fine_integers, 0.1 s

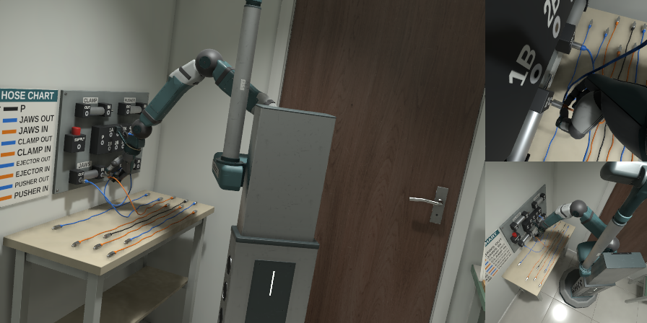R 309 565 137, -28 69 -67, 62 -41 -67, 1, tips 18 34 106, 19 56 107, 7 43 73. Base. Camera -1550 427 602, 97 -19 -18, -17 -97 15
30868,56505,13701,-21159,-9154,-251,70,1755,3392,10579,1860,5614,10736,654,4310,7287,0,0,0

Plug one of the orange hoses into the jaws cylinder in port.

31032,56705,13838,-21174,-9162,-282,3,1857,4301,10139,1963,4876,10293,654,4311,6988,0,3,0
